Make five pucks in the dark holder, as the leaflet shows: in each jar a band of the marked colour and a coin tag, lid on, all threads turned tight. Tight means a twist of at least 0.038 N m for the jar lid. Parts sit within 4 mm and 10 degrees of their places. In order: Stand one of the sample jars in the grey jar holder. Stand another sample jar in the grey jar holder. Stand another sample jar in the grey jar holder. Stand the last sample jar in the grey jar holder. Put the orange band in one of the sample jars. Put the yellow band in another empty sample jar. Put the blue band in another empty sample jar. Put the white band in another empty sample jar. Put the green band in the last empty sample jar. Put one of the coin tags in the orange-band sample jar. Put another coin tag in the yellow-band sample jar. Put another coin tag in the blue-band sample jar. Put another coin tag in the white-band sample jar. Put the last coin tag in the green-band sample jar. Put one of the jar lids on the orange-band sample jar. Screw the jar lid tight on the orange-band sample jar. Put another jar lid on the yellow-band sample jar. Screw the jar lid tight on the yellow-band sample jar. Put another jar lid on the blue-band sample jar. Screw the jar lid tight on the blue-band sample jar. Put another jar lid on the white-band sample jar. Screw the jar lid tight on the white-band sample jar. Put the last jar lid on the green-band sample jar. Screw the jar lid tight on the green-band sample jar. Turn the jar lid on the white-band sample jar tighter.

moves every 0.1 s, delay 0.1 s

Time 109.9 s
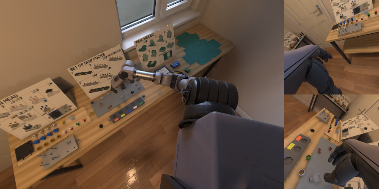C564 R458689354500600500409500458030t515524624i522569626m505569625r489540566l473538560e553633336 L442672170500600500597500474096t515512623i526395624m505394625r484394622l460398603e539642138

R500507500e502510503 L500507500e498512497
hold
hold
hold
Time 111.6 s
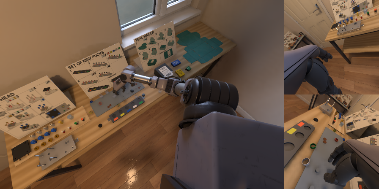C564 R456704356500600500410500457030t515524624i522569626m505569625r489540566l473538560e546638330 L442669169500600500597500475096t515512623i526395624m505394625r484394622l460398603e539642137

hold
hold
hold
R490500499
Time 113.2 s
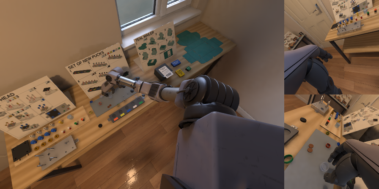C564 R435704353500600500410500457030t515524624i522569626m505569625r489540566l473538560e522640323 L442669169500600500597500475096t515512623i526395624m505394625r484394622l460398603e539642137

R498506497
R500509500
R500511500
R500509500
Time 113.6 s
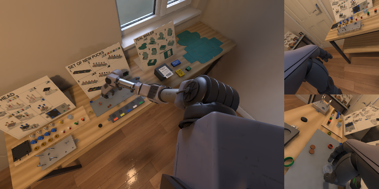C563 R435705351500600500409500458030t515524624i522569626m505569625r489540566l473538560e521638320 L441666170500600500597500474096t515512623i526395624m505394625r484394622l460398603e539639137

R500504500
R500501500
Rt500502500i500497500m500498500
Rt500505500i499494500m500495500
Rt500505500i499494500m500495500
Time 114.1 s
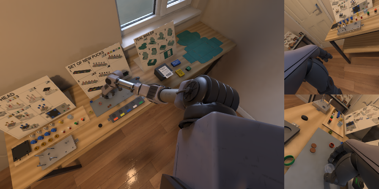C563 R435706351500600500409500458029t515525624i522569626m505569625r489540566l473538560e520638320 L441666170500600500597500474096t515512623i526395624m505394625r484394622l460398603e539639137

Rt500505500i499494500m500495500
Rt500499500i500499500m500497500
Rt500505499i500497499m500498499r500500499
Rt501510497i500495498m500497498r500500497l500500498
Rt501514496i499494498m500496498
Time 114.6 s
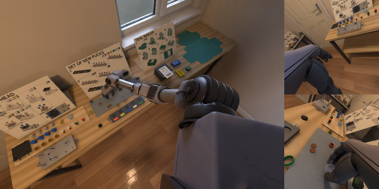C563 R435706351500600500409500458022t515527625i522564626m505564626r489540566l473538560e520638320 L441666170500600500597500474096t515512623i526395624m505394625r484394622l460398603e539639137

Rr500500497l500500497
Rt501508499r500500497
Rt501507499m500497499r500500497l500500498
Rr500501497l500500498
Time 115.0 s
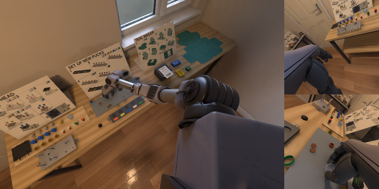C563 R435706351500600500409500458019t515529624i522564626m505564625r489540562l473538556e520638320 L441666170500600500597500474096t515512623i526395624m505394625r484394622l460398603e539639137

hold
hold
R500497500i500495499l500501499
R501493498
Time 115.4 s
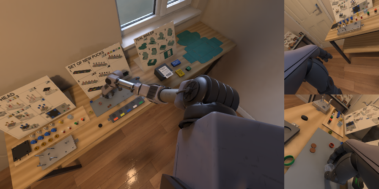C563 R435706351500600500409500458020t515529625i522563625m505564625r488541559l473538555e520638320 L441666170500600500597500474096t515512623i526395624m505394625r484394622l460398603e539639137

R505487486502498502500
R509484471505496503500t501509498m500496499r500501500
R514488455507495505500t501511497i500494498m500495498r500501499l500501499
R517491444509494506500
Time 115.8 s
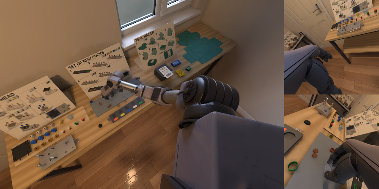C563 R437701345498600504411500455018t515529625i522563626m505563625r488541559l473539554e527641317 L441666170500600500597500474096t515512623i526395624m505394625r484394622l460398603e539639137

R519496439510493506500t501512497i499493498m500494498r500501498l500501498
R518499439510492506500
R514501452508494504500
R510502465505496503500
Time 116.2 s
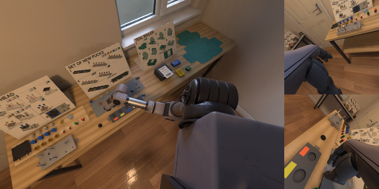C563 R444699320488598518416499446018t515530624i522562625m505563625r488543557l472540552e543650296 L441666170500600500597500474096t515512623i526395624m505394625r484394622l460398603e538639137

R506501481503498502500
R502501494501499500500
hold
hold
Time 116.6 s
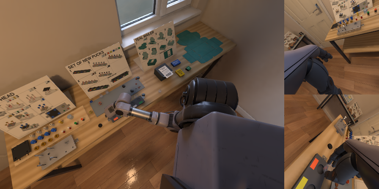C563 R447699311484596523418500443018t515530624i522562625m505563625r488543557l472540552e546651284 L441666170500600500597500474096t515512623i526395624m505394625r484394622l460398603e539639137

R501508498
R501515496
R501514496
R501508498
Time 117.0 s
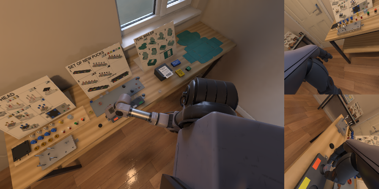C563 R447703310484596523418500443018t515530624i522562625m505563625r488543557l472540552e546651283 L441666170500600500597500474096t515512623i526395624m505394625r484394622l460398603e539639137

R501505499
R501504498499500499500
R500503500494500496500
R497502503488500492500
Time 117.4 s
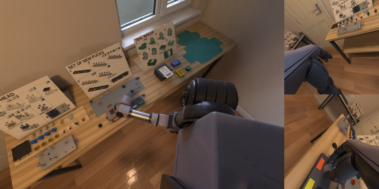C563 R448706309485596522418500443018t515530624i522562625m505563625r488543557l472540552e546651282 L441666170500600500597500474096t515512623i526395624m505394625r484394622l460398603e539639137

R497502505485500490500t501509498i500496499m500496499r500500499l500501499
R497502505485500490500t501507498i500497499m500497499l500500499
R498502503491500493500t500502500i500499500m500499500l500499500
R499501502t499500500i500500499m500501500r500500501l500499501
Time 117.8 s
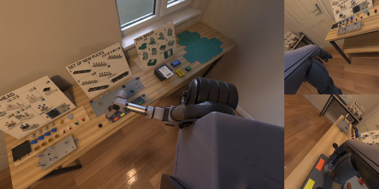C563 R447706310498600503418500443018t515529625i522562625m505563625r488543556l472540551e539650293 L441666170500600500597500474096t515512623i526395624m505394625r484394622l460398603e539639137

Rt500499500i500501500
Rm500501500
Rt500499500i500501500m500502500
Rt500497500i500503500m500504500
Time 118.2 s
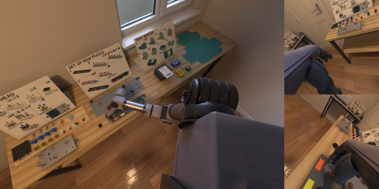C563 R447706310500600500418500443021t515527625i522564625m505564625r488543557l472539552e538649295 L441666170500600500597500474096t515512623i526395624m505394625r484394622l460398603e539639137

R500501500t500495500i501507500m500506500r500499502l500499502
Rt500496500i501507500m500504500r500499505l500499504
Rt500498500i500503500r500498506l500499505
Rr500499505l500499505
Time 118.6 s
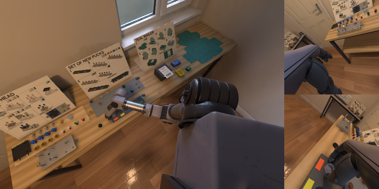C563 R447706310500600500418500443031t515524625i523571625m505570625r488542561l473538555e538649295 L441666170500600500597500474096t515512623i526395624m505394625r484394622l460398603e539639137

Ri500499500r500499504
Ri500499500
Rl500500501
hold
R500499500
R500490500t500500499
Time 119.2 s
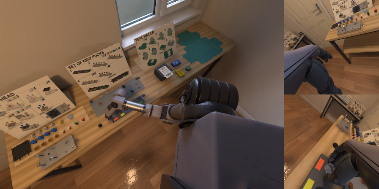C563 R447706310500600500418500443031t515524625i522569625m505570625r489540566l473538559e538649295 L441666170500600500597500474096t515512623i526395624m505394625r484394622l460398603e539639137

R499482502500501500500t500501500
R492486512500503500500
R484494523500505500500
R474497535500508500500
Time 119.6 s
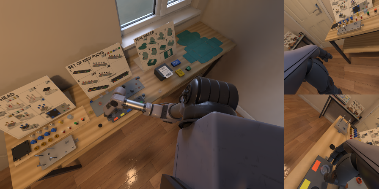C563 R445701312500600500417500444030t515524624i522569625m505570625r489540566l473538559e537649297 L442666170500600500597500474096t515512623i526395624m505394625r484394622l460398603e539639137

R468498544500510500500
R467499547500511500500
R467499547500511501500
R466500548501511501500
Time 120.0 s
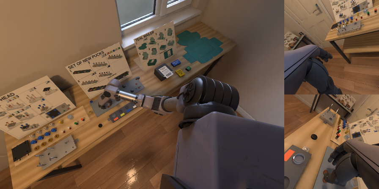C563 R433701330501600499410501457030t515524625i522569625m505570625r489540566l473538559e524644307 L441666170500600500597500474096t515512623i526395624m505394625r484394622l460398603e539639137

R467500547501511500500
R472500538501509500500
R479501528501507501500
R490502514
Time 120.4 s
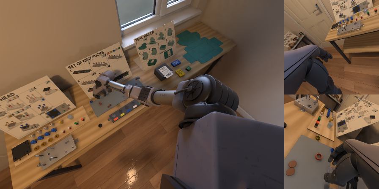C563 R419700350501600499404500471030t515524625i522569625m505570625r489540566l473538559e506634316 L441666170500600500597500474096t515512623i526395624m505394625r484394622l460398603e539639137

R497501505
hold
hold
hold
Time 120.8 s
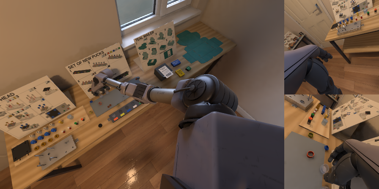C563 R416701354500600500403500474030t515524625i522569625m505570625r489540566l473538559e502630318 L441666170500600500597500474096t515512623i526395624m505394625r484394622l460398603e539639137

hold
R499504496
R498508494
R498511495
R499512498
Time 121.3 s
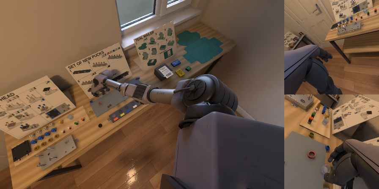C563 R416703353500600500403500474030t515524625i522569625m505570625r489540566l473538559e501631317 L441666170500600500597500474096t515512623i526395624m505394625r484394622l460398603e539639137

R500508500
R500504500
hold
hold
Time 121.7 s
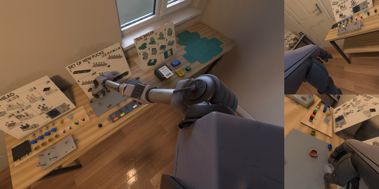C563 R416706352500600500403500474030t515524625i522569625m505570625r489540566l473538559e499629316 L441666170500600500597500474096t515512623i526395624m505394625r484394622l460398603e539639137

Rt500502500i500499500m500498500
Rt500505500i500495500m500495500
Rt500505500
Rt500505500i500495500m500495500
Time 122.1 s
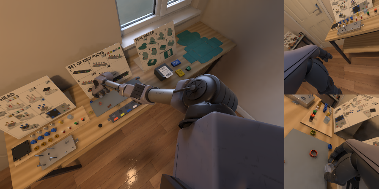C563 R416706352500600500403500474023t515528625i522566625m505566625r489540566l473538559e499629316 L441666170500600500597500474096t515512623i526395624m505394625r484394622l460398603e539639137

Rt500500499i500499500m500495500
Rt500502499m500499499
Rt501507498i500497499m500499499r500500499l500500499
Rt501512497i500495498m500497498r500500497l500500497
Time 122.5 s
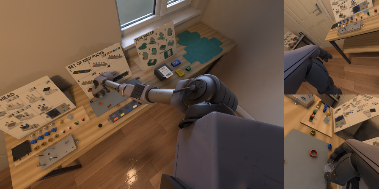C563 R416706352500600500403500474021t515528624i522565625m505564625r489540566l473538559e499629316 L441666170500600500597500474096t515512623i526395624m505394625r484394622l460398603e539639137

Rt501509498i500496499m500497499
Rr500500497l500500498
Ri500496499r500500497l500500498
Rm500496499l500500498
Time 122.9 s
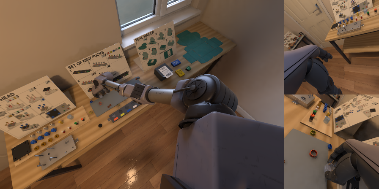C563 R416706352500600500403500474019t515530624i522565625m505564625r489540562l473538556e499629316 L441666170500600500597500474096t515512623i526395624m505394625r484394622l460398603e539639137

Rr500500497l500500498
Rt501508498l500501498
Rm500496498r500501497l500501498
Rt500509498l500501498
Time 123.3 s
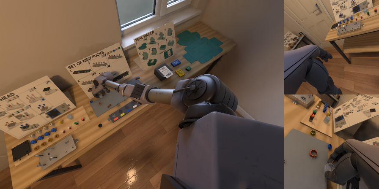C563 R416706352500600500403500474019t515530624i522564625m505564625r489540559l473538553e499629316 L441666170500600500597500474096t515512623i526395624m505394625r484394622l460398603e539639137

Ri500495499l500501498
Rr500501499
R500496500t501510498l500501499
R504491498501500500500r500501499
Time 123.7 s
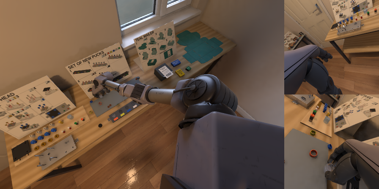C563 R416706352500600500403500474019t514530624i522564625m505564625r488542557l472539551e499629316 L441666170500600500597500474096t515512623i526395624m505394625r484394622l460398603e539639137

R514488490503500500500m500495498r500501499
R526488479504500501500i500495498
R538490470506500502500
R546492464507500502500t502510497
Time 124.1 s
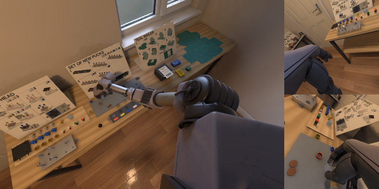C563 R423701347499600505403500474018t514530624i522564625m505564625r488543555l472540551e512638313 L441666170500600500597500474096t515512623i526395624m505394625r484394622l460398603e539639137

R550495461508500502500
R550498461508500502500
R549500462508500502500
R545502465508500502500
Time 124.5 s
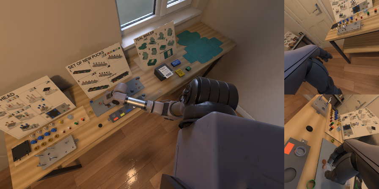C563 R444698330495598518403500474018t515531624i522564625m505564625r488543555l472540551e540649300 L441666170500600500597500474096t515512623i526395624m505394625r484394622l460398603e538639137

R536503471506500502500
R527503479504500501500
R514502490502500500500
hold
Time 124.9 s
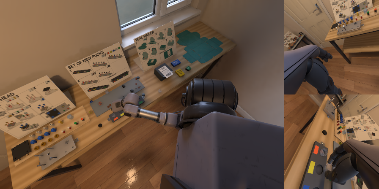C563 R459699319493596526403500474018t515531624i522564625m505564625r488543555l472540551e557650284 L441666170500600500597500474096t515512623i526395624m505394625r484394622l460398603e538639137

hold
hold
R500508497
R499515495
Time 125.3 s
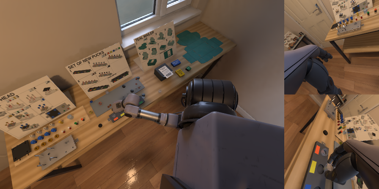C563 R459699319493596527403500474018t515531624i522564625m505564625r488543555l472540551e558650282 L441666170500600500597500474096t515512623i526395624m505394625r484394622l460398603e539639137

R499514496t500510497
R500508499
R501505499
R501504498499500500500
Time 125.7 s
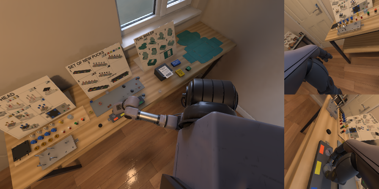C563 R459705318493596526403500474018t515531624i522564625m505564625r488543555l472540551e557650281 L441666170500600500597500474096t515512623i526395624m505394625r484394622l460398603e539639137

R500504500493500498500
R498502503486500496500
R497502506483500495500
R498502505483500496500t501508498i500497500m500496499
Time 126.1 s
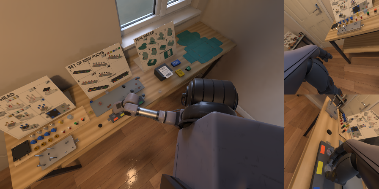C564 R458709317497599513403500474018t514530624i522563624m505564624r488543555l472540551e556653286 L442669169500600500597500475096t515512623i526395624m505394625r484394622l460398603e539642137

R498501503489500498500t500503500i500499500m500499500
R499500502496500499500t501500500i500501500m500501500
Rt500500499
Ri500502500m500502500
